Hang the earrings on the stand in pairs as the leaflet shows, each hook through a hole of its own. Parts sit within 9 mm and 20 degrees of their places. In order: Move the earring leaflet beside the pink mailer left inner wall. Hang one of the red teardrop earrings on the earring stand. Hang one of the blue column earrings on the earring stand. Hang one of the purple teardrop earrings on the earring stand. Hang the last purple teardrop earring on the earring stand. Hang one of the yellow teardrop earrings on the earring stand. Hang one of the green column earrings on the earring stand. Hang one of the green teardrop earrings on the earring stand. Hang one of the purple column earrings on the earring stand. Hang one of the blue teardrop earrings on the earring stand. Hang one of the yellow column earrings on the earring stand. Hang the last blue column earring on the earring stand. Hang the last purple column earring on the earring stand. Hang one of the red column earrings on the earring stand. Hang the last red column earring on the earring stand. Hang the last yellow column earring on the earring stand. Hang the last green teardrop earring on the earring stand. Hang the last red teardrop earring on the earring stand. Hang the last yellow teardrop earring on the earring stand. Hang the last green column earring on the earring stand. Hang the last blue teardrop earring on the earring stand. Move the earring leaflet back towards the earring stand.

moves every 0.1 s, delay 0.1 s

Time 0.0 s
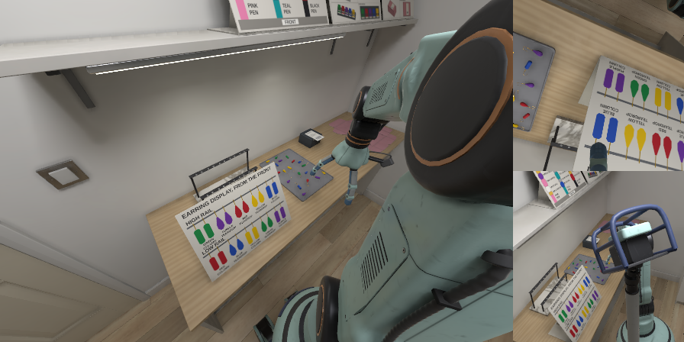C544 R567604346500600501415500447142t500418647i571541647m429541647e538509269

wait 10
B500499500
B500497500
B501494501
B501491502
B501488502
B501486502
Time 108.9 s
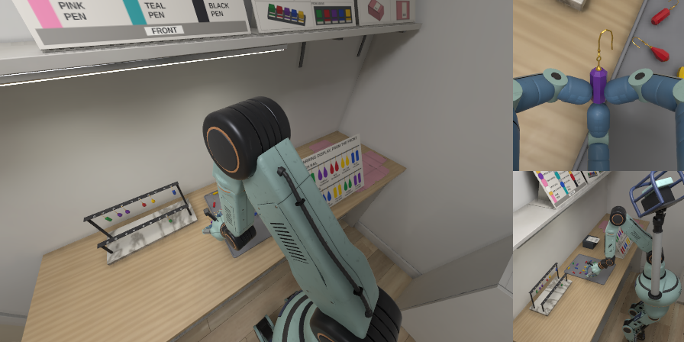C544 R452667340446567550581527552011t500486632i512507633m489506631e496536305

R439498499491508538500
R441500503491505535500t500501500i500499499m499500501
R445502507493502530500
R457504510496501521500m499501501
R470505511499500514500
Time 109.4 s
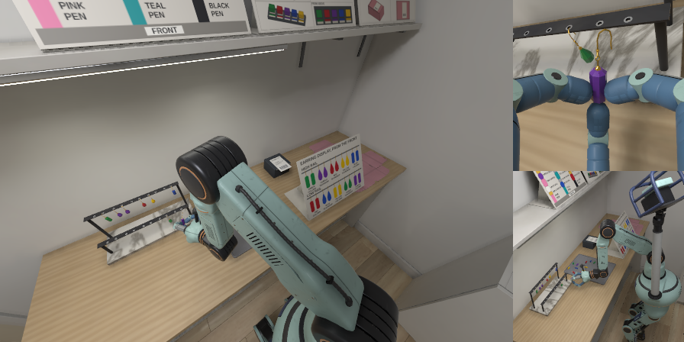C544 R420665341420532550553577536011t500486633i512507633m489506632e479556309

R480505511501500508500
R487505510501500504500t500500499
R493502506501500502500
hold
hold
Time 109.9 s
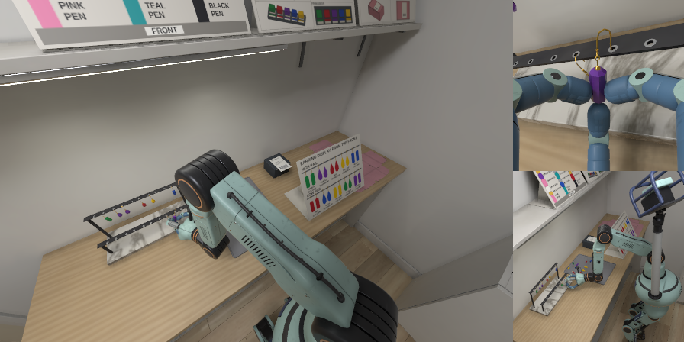C544 R411667345417522550544582537012t500486632i512507633m489507632e475566311

Rt500502499i498499499m501499499
R500501501m502499499
R499503502
R497504502
R496504502i498498499
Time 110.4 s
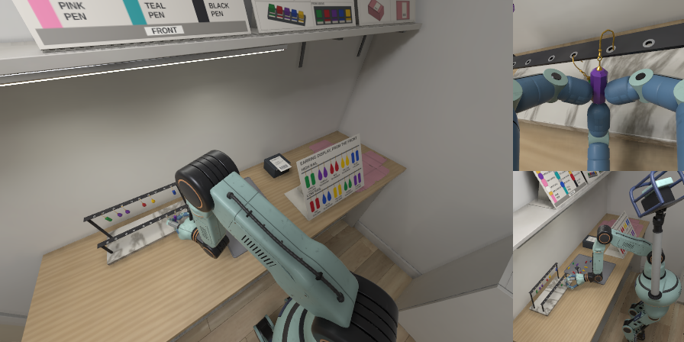C544 R411668346417522550544582537010t500486632i512507632m490506631e474567311

R496503502t500501500i499498499m499500500
R497502502
R498502501
hold
R499500500i500499500
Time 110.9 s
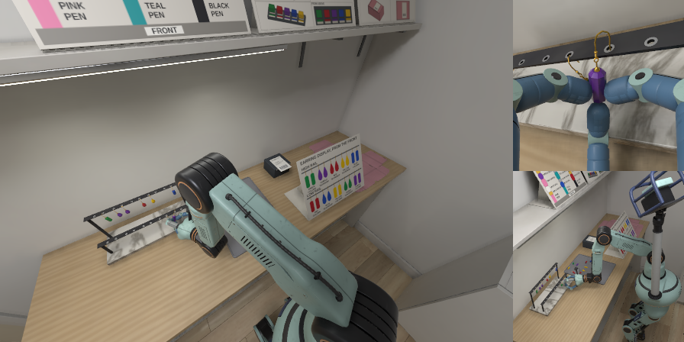C544 R409669347417522550544582537011t500486633i512507633m489506631e474568311

Rm499501501
R500500500
hold
R502499499t500500499
R503498499
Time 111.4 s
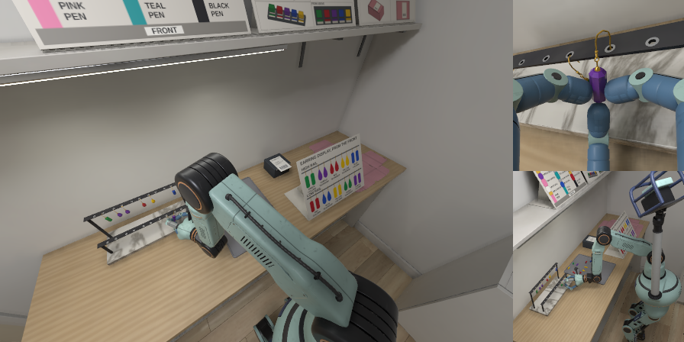C544 R409669347417523550544582537012t500486632i512507633m488507632e474568311

R501498500t500501500
R498500502t500501500i499499499
R496502502i498499498m501499499
R497503501
Ri499499499
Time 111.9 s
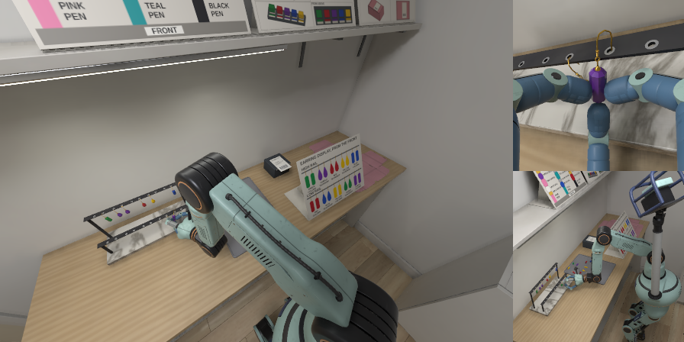C544 R409669347417522550544582537011t500486633i512507632m489506632e474568311

hold
Rm500500501
Ri500499500
R499500500
R499502499
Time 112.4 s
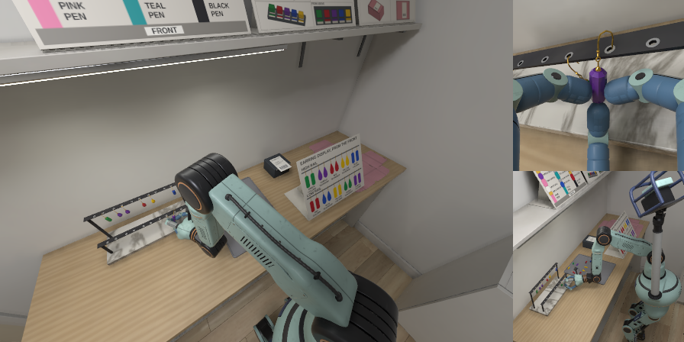C544 R409669347417522550544582537011t500486633i512507632m489506632e474568311

R499503498
R499504498m499501500
R500504498
hold
R500501499
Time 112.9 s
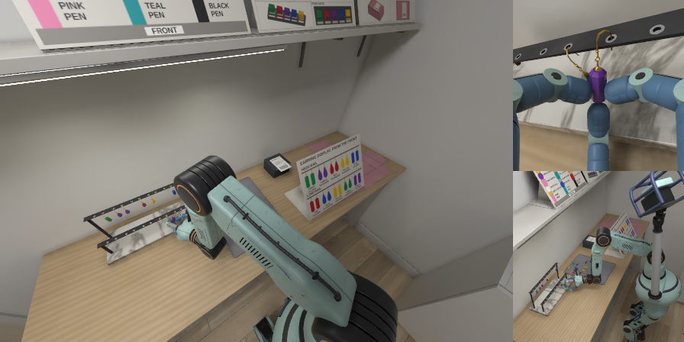C544 R408671346417523550544582537012t500486633i512507633m488507632e473570311

hold
R500500500
hold
Ri500499500
Rt500499500i501501500m499501500
Rt500496500i503502500m497502500
Rt500494500i505503500m495503500
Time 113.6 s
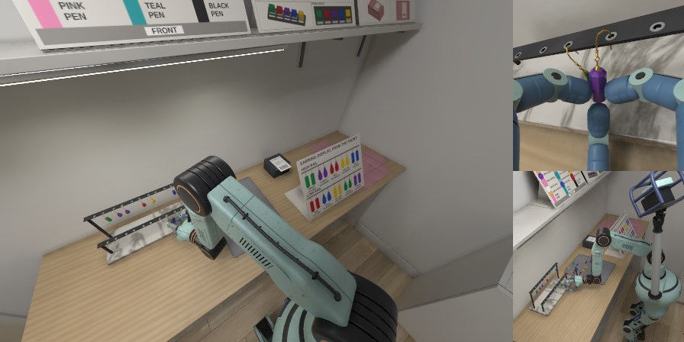C544 R408671346417523550544582537013t500485633i513507633m488507632e473570311

hold
hold
hold
R502499499500500499500
R510495495502500495500
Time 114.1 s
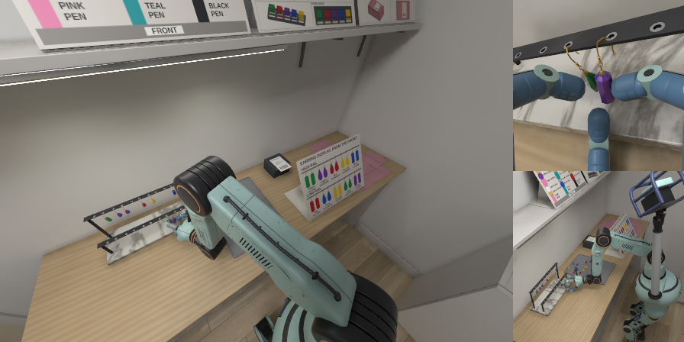C544 R408671346417522550544582537024t500480633i517510633m483510633e473570311

R518490492505498490500
R520488494514494482500
R518488498523490476500
R514489500526488473500
R513489501527487473500
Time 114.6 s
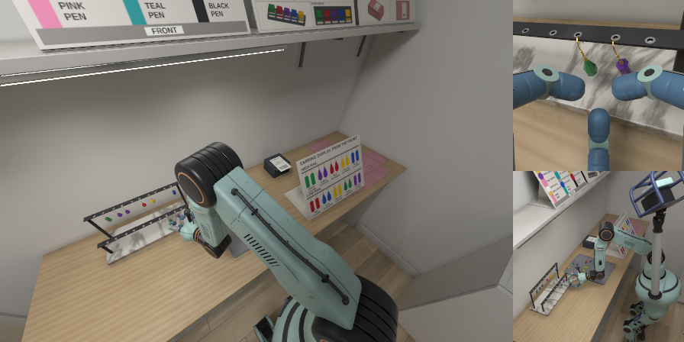C544 R416666343420533550559558556024t500480633i517510633m483510633e478559309

R512489502527485473500
R511490504526484473500
R511491504526483473500
R511492504526482474500
R511492504525481474500
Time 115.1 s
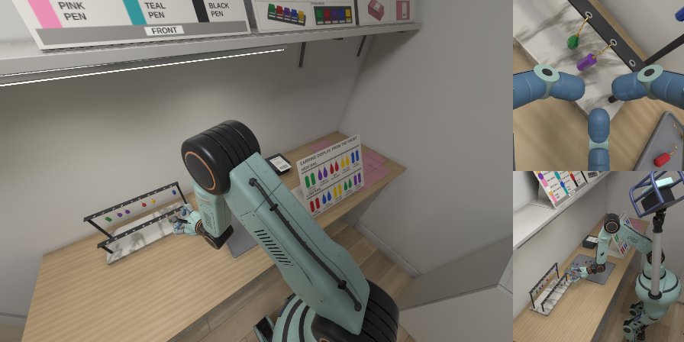C544 R423661345427548549551491585024t500480633i517510633m483510633e486546306

R511493505525480474500
R511493505524479474500
R510494504523478474500
R510495504523477475500
R510495505522476475500
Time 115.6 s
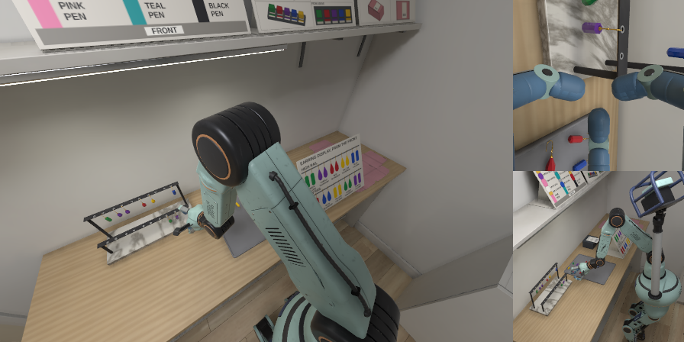C544 R429658347435559547500437578024t500480633i517510633m483510633e493537303

R511495505522476475500
R511496504521475476500
R510496504520474475500
R510497505518474476500
R511497505518472476500
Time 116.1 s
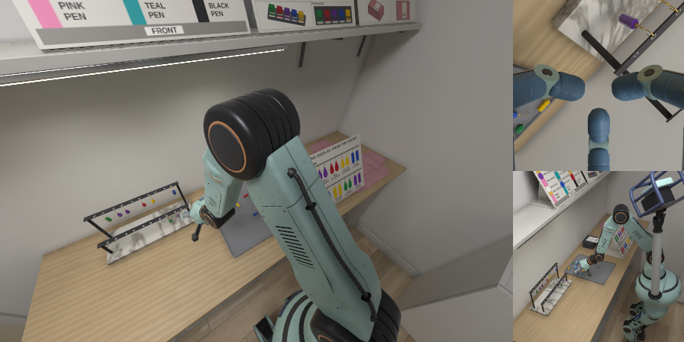C544 R435656350443569545439428534024t500480633i517510633m483510633e499532301

R513497505516472476500
R518497507512473475500
R527499510506476473500
R540502514494488474500
R550505516485497475500
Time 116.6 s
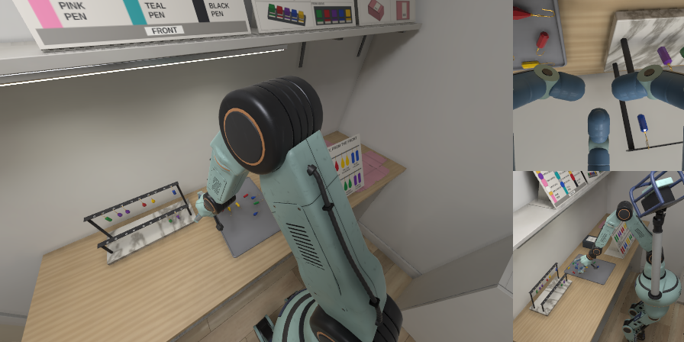C544 R446655353458583538409464479024t500480633i517510633m483510633e505528300

R548507515487488476500
R540508512493474479500
R530508508497465483500
R523507506499462487500
R521507505499461490500
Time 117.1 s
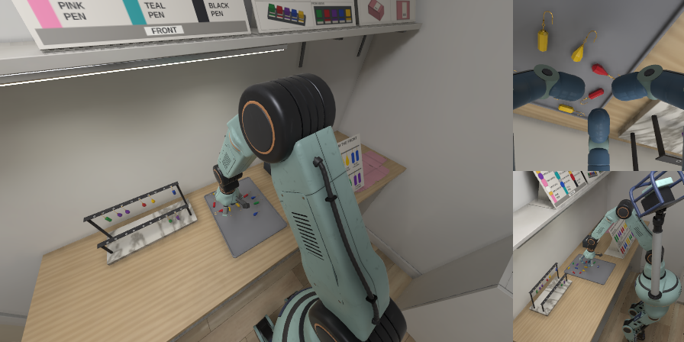C544 R469659359488598515414497449024t500480633i517510633m483510633e509529306

R522508505498460491500
R525510506497460491500
R527512506497460493500
R532516507496461494500
R537519507495464495500
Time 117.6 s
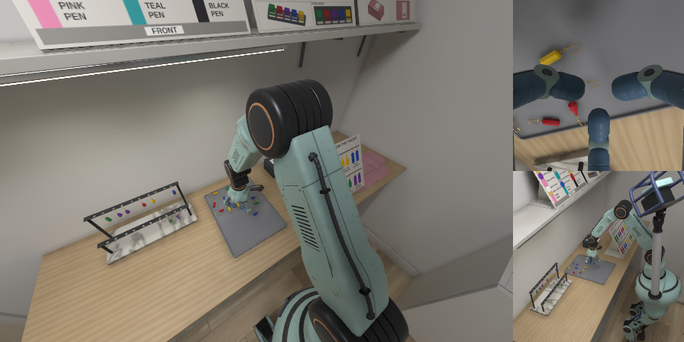C544 R484665362497600504480504402024t500480633i517510633m483510633e512533314

R533520507495474496500
R526519505496485497500
R517517503497493498500
R509514502498499499500
R504508501
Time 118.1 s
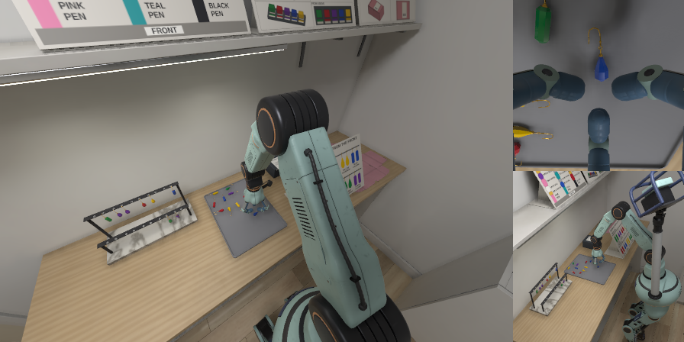C544 R498674364503600496514496401024t500480633i517510633m483510633e515539321

hold
hold
hold
hold
R494506495502500501500
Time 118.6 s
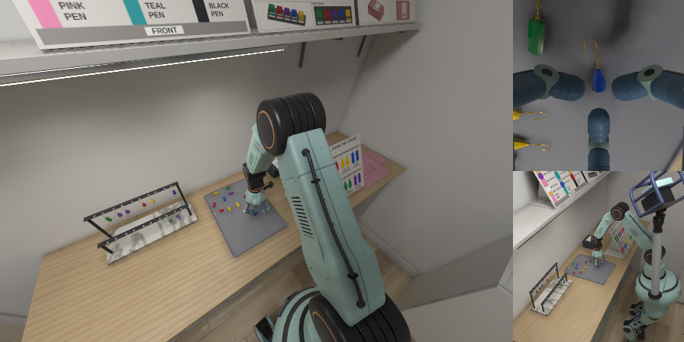C544 R499676365503600496513495401024t500480633i517510633m483510633e515540322

R489513490504500503500
R491516492504500503500
R497515498
R500511500500500500500
R500506501
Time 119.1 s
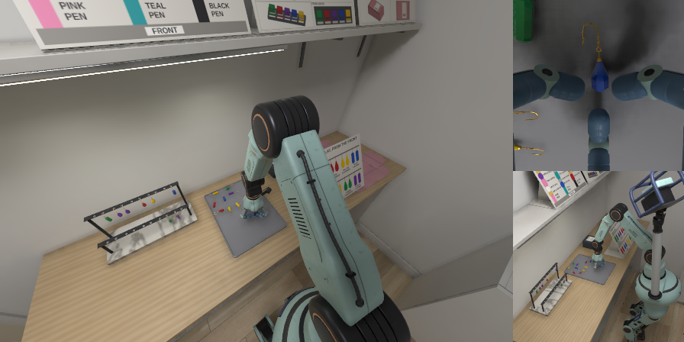C544 R496682362500600500513500401024t500480633i517510633m483510633e512543324

R497500504
R494496506
R496497505
R499499502
hold
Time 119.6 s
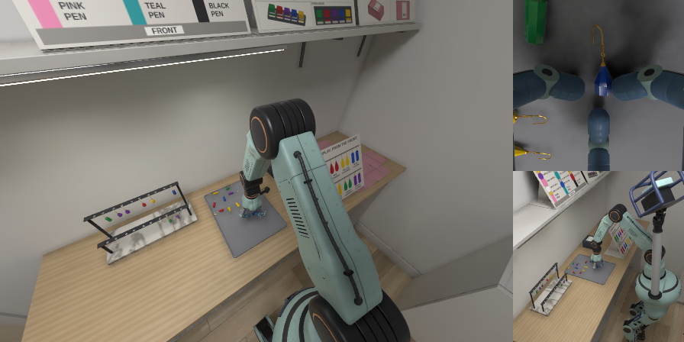C544 R494683364500600500513500401024t500480633i517510633m483510633e512544324

hold
hold
R501503498t500504500i497498500m503498500
R502505497t500506500i495497500m504497500
hold
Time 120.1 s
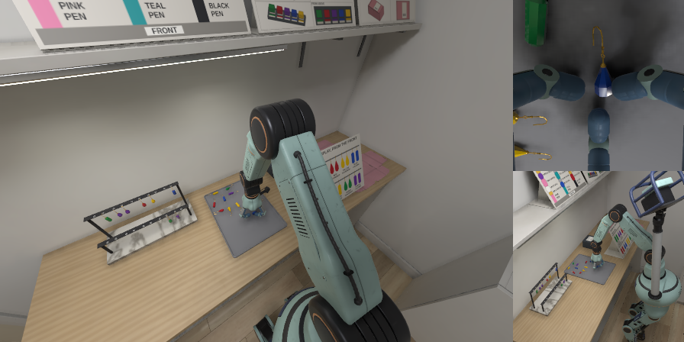C544 R495683364500600500513500401023t500481633i517510633m483510633e511544324

Rt500501499i498499499m502499499
Rt500501499i498499498m502499499
Rt500502499i497498498m503499499
Rm502499499
Ri498498499
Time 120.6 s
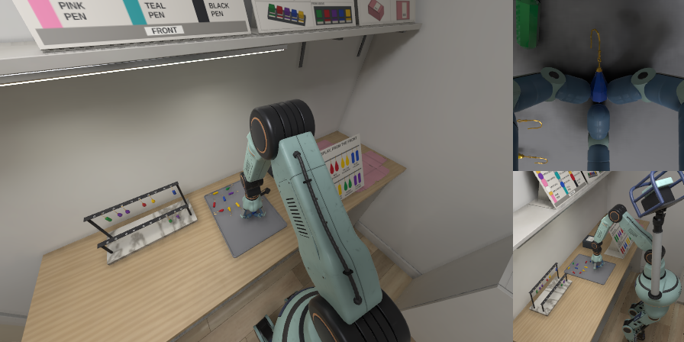C544 R495684363500600500513500401014t500485632i513508632m487507632e511544325

Rt500502499m501499499
hold
R499499499
R494490497501499501500
R487481494502496501500
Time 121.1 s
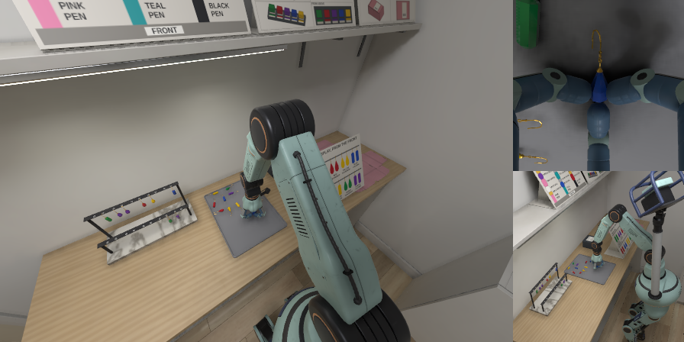C544 R494683363500600500514500401012t500485632i512508632m489506631e511543323

R472479488503492500500
R456482483503487498500
R446487479504481495500
R442491477506477492500
R441493476508474490500
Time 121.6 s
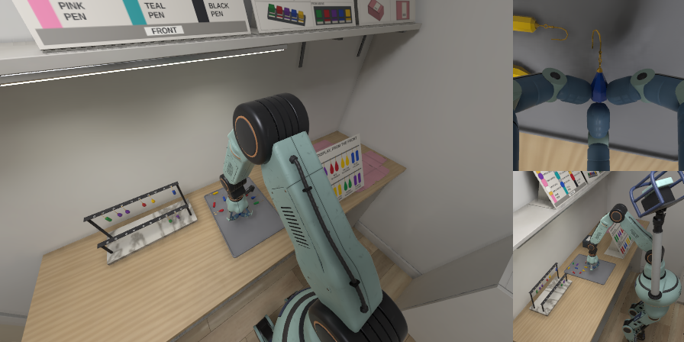C544 R473674355504600507538505407012t500485632i512508632m489506631e500539311

R440495475511471489500
R441496475515471489500
R441496474518470490500
R442496474521469491500
R442495473524469493500i499497499
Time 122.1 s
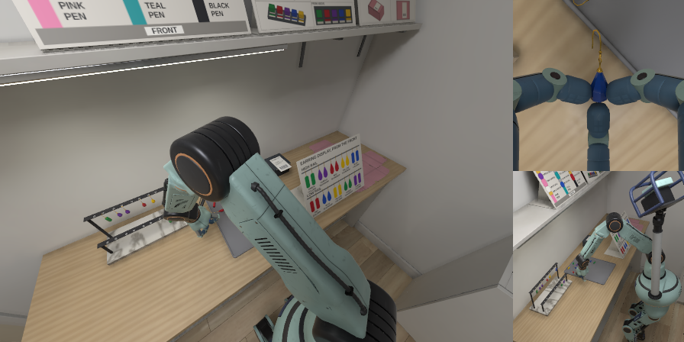C544 R444671343513593534578511439012t500485632i512508632m489506631e483543298

R443494473524471497500
R443493474524472500500
R443493475522473503500
R442494477520475506500
R446495482517480509500
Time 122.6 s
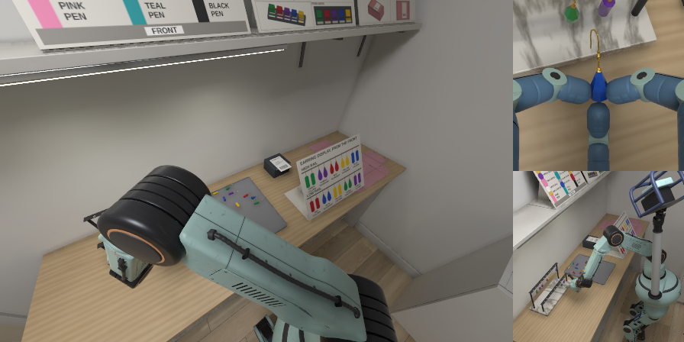C544 R411667329488569572598522496012t500485632i513507632m489506631e467551280

R449497488513484510500
R460501497509490508500
R470504505506495507500
R481505511503499505500
R489505512501501503500
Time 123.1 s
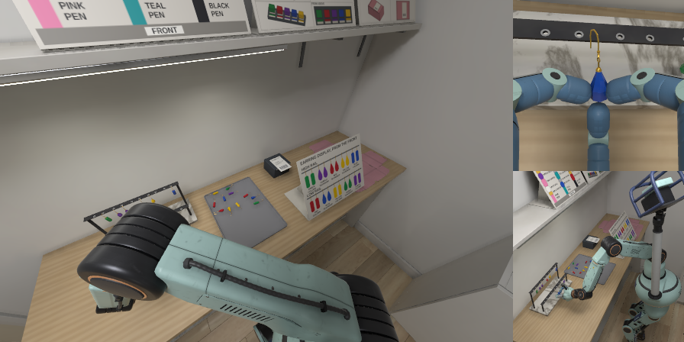C544 R385666323461548579591533525012t500485632i513507632m489506631e459563274

R495503508
hold
hold
hold
R500503501
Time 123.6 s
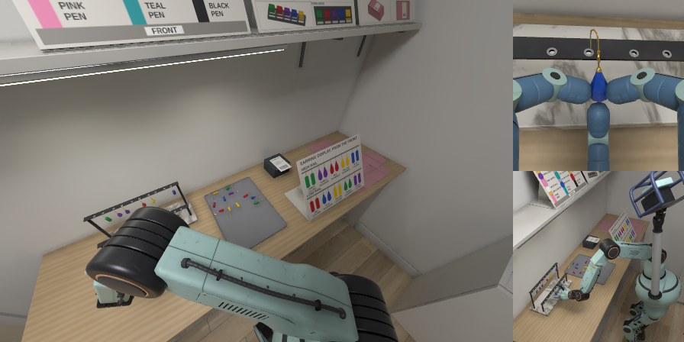C544 R382667327460546579590535525012t500485632i513507632m489506631e458567276

R499506501
R498506502
R498504503
R499504502
R499503501
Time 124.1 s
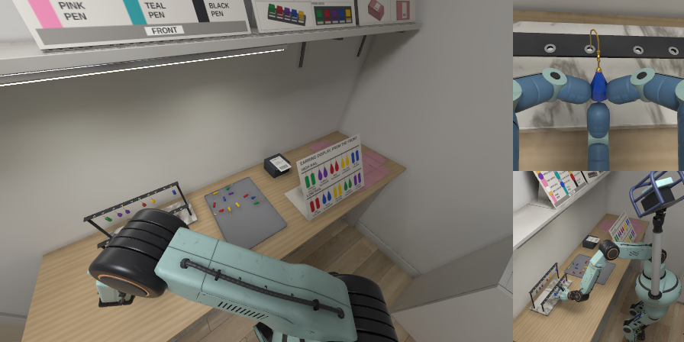C544 R382669328460546579590535525012t500485632i513507632m489506631e457570276

R499501501
hold
hold
R501502499
R501504498
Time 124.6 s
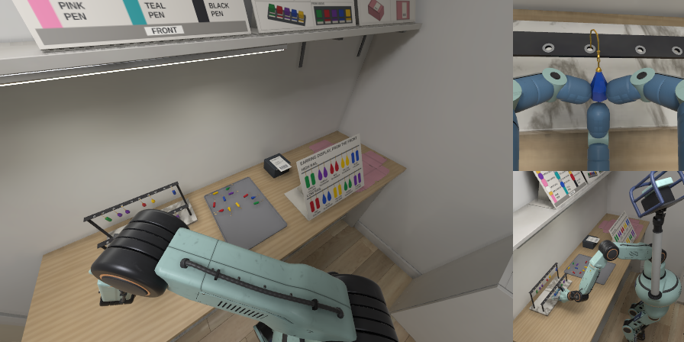C544 R381670328460546579590535525012t500485632i513507632m489506631e457570276

R501505498
R500504498
R500503499
hold
hold
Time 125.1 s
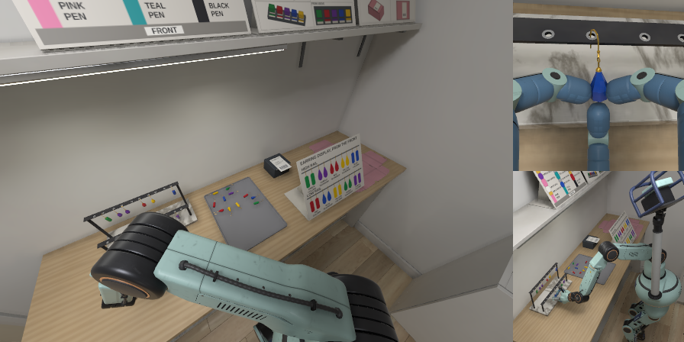C544 R382672327460546579590535525012t500485632i513507632m489506631e456571276

hold
Ri499499500
Rt500499500i499500500
Rt500498500i502501500m498501500
Rt500495500i504502499m496502500
Ri504502500
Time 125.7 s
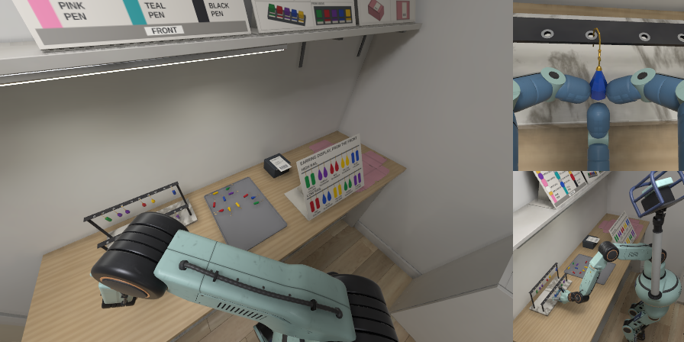C544 R382672327460546579590535525014t500484632i513508633m489506631e456571276

Rm496502501
Rm497502501
Rm497502501
R504497496i501500500m498501501
R513491490499499498500m499501501
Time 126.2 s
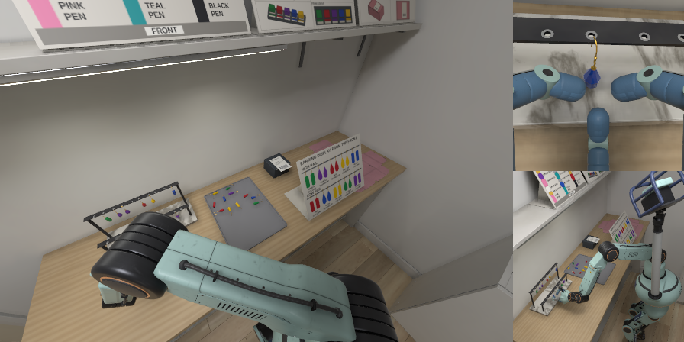C544 R383672326460546579590535525023t500480632i517510633m483509632e457571275

R525484492496503498500
R540480503492512501500
R548481516488522504500
R551484527485530508500
R548489530484535511500
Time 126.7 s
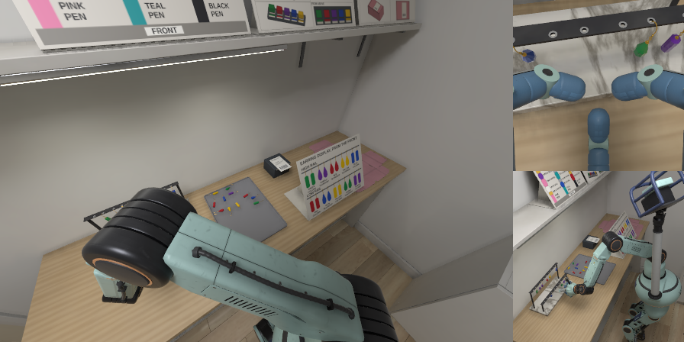C544 R401664329476556579592540500024t500480632i517510633m483510632e463557277

R543493530484536513500
R538495527485536514500
R536497526486537514500
R533499524487536514500
R531500523488536514500
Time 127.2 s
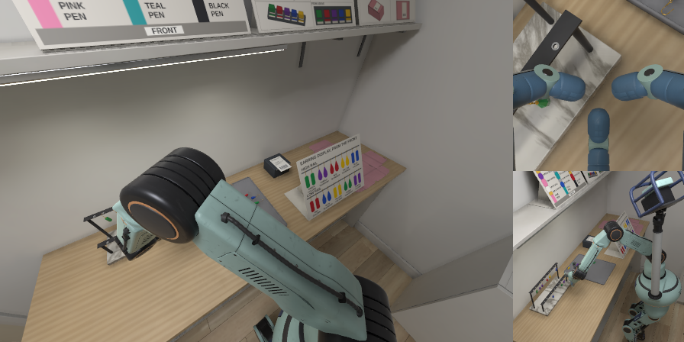C544 R424661344508576565555551434024t500480632i517510633m483510632e473547287

R531501522488536514500
R530501521488536514500
R530503520489536514500
R530504520490536514500
R531504521490536513500
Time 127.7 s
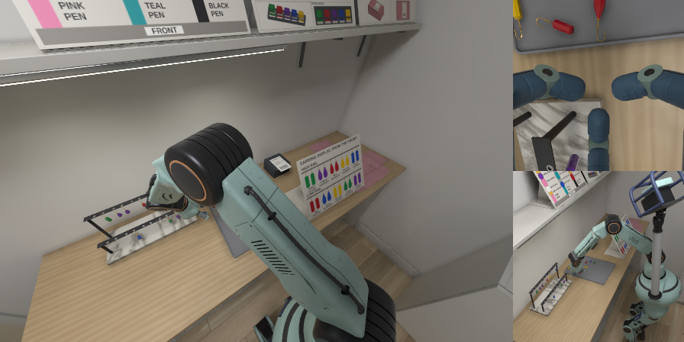C544 R441662355520591536485539409024t500480632i517510633m483510632e482545300

R532504521490537513500
R532506521490537513500
R533508522491537512500
R535510523491537511500
R537512523491536511500
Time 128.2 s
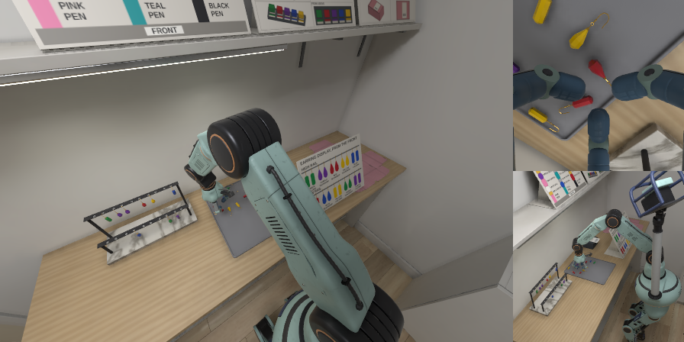C544 R459666366511599506421513440024t500480632i517510633m483510632e494544313

R535513522493531509500
R530514518495524506500
R521515512497514502500
R512514508498506500500
R505510504499502500500
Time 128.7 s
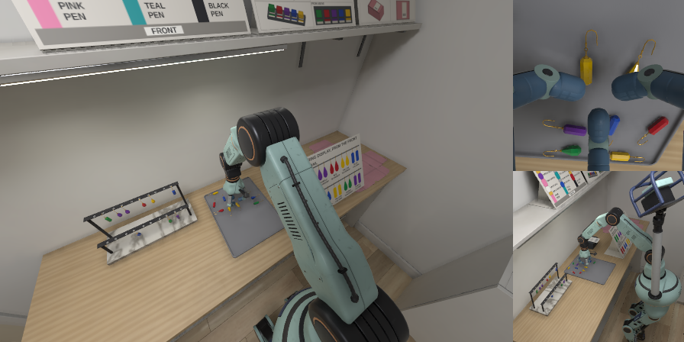C544 R475674376499600493402498480024t500480632i517510633m483510632e505550326

R502505501
hold
hold
R497508505502501501500
R494515509504502503500
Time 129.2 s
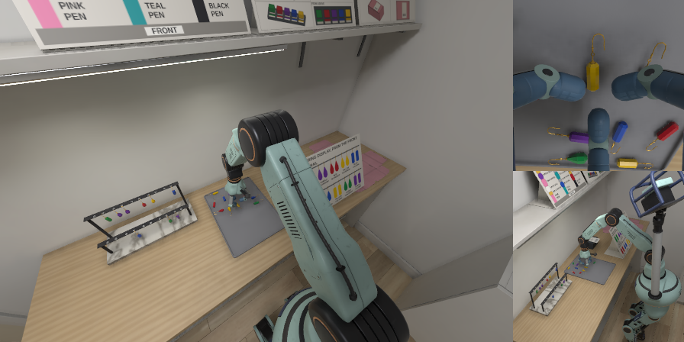C544 R475676376499600493402498481024t500480632i517510633m483510632e505551326

R496517507
R498515503
R500511500
R499506499
R496500497
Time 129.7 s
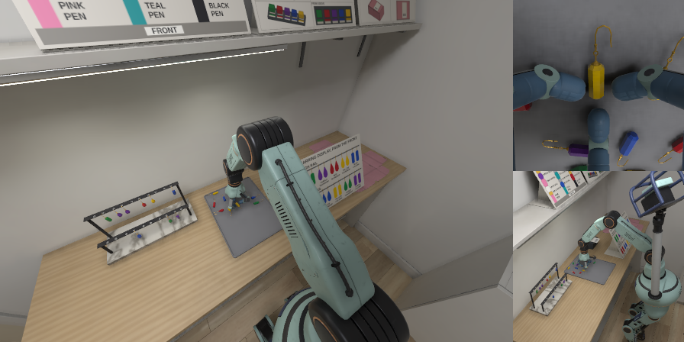C544 R474683379496600496402496482024t500480632i517510633m483510632e504556329

R494497494
R495497495
hold
hold
hold
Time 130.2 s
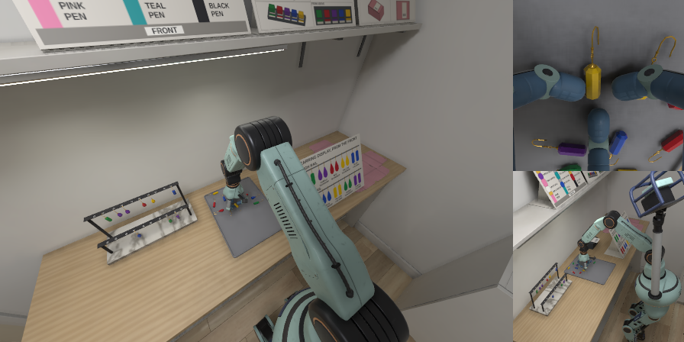C544 R472683377496600496402496482024t500480632i517510633m483510632e503555328

hold
Rt500501500i499500500m501500500
R502502502t500505500i496498500m504498500
R503504503
Rt500504500i496497500m504497500
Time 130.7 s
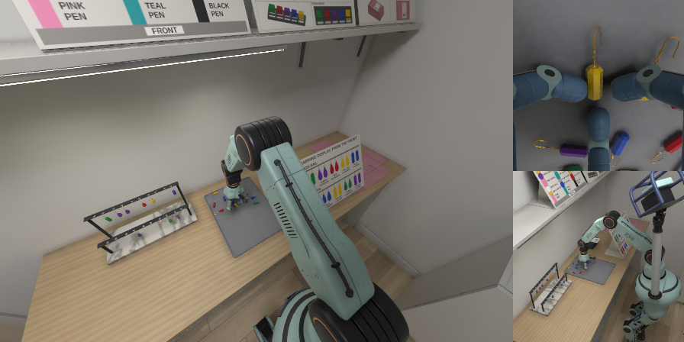C544 R472683378496600496402496482017t500484632i515509633m486509632e503556329

R500501501t500501499i497499498m502498498
Rt500501500i498499500m501499500
Rt500501500i498499499m502499499
hold
Rt500501499i498498498m502499499
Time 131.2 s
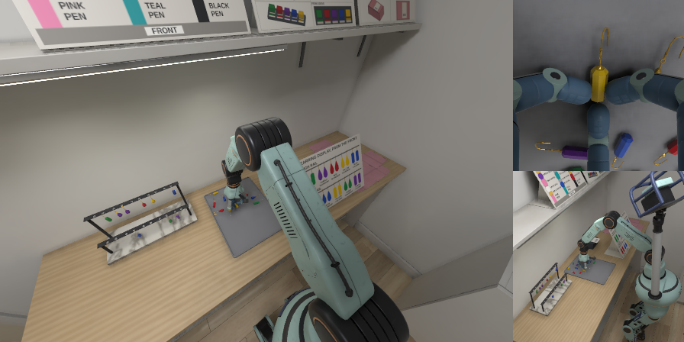C544 R472684378496600496402496482012t500486632i512507632m488507632e503556329

Rt500502499
Ri498498499
R499498500m501499500
R496489497502498501500
R490479492503494500500
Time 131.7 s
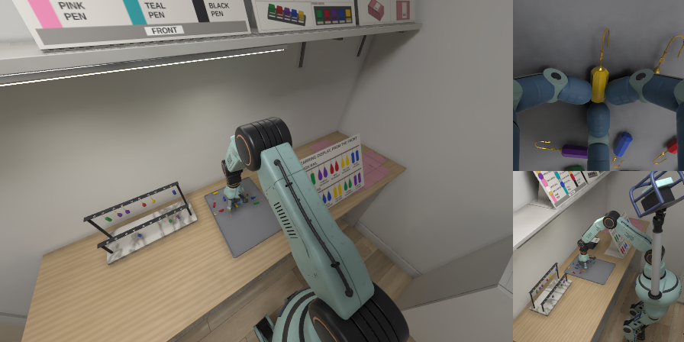C544 R472683378496600497402496482011t500486632i512507632m490506631e503556329

R477476482504483497500
R465480473505472493500t500501499m500501500
R461485470506466491500i499499499m499501500
R462490471507463489500m499501501
R465494474508462488500i500499500
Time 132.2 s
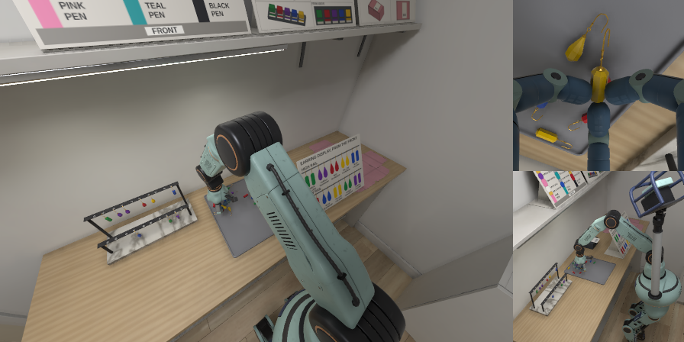C544 R456672366506600507420509440011t500486632i512507632m490506631e496548318

R468495476509463488500i499498499
R470496476509463488500
R471497477509463488500m501499500
R472498478510463487500t500501500
R473498479511464487500
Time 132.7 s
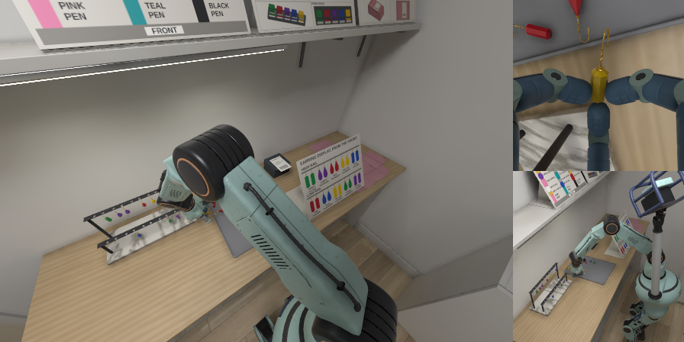C544 R439670353515593532483534408011t500486632i512507632m489506632e482547304

R474497479511464487500
R474497479512464487500m499501500
R474497479512464487500
R473497479513464487500i499499500
R472496479513464487500i500499500
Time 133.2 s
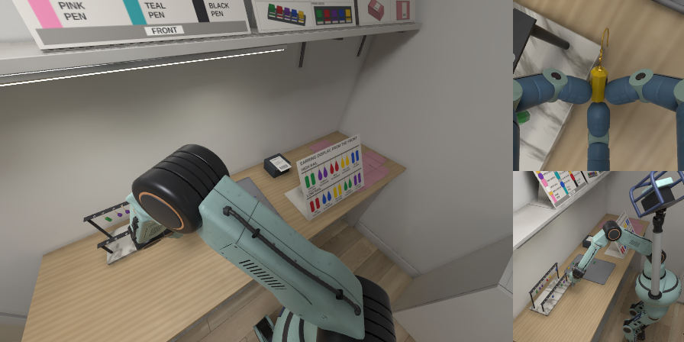C544 R424668342505580560554548431011t500486633i512507632m489506632e474549291

R471496478513464488500
R469496478514464489500
R465497478515464490500
R460498479515466492500
R458499481514469495500t500500499
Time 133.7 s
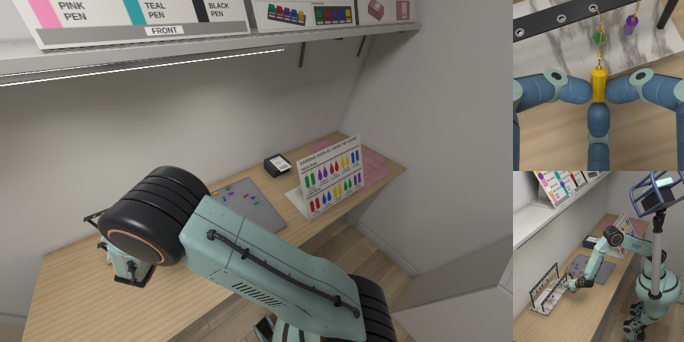C544 R406666330475564573591541495011t500486632i512507633m489507632e468551281

R461501489511477498500
R469504499507487500500
R478505506503495502500t500501500i499499499
R486506509501499503500i497499498m501499499
R494503506t500502500i497498498
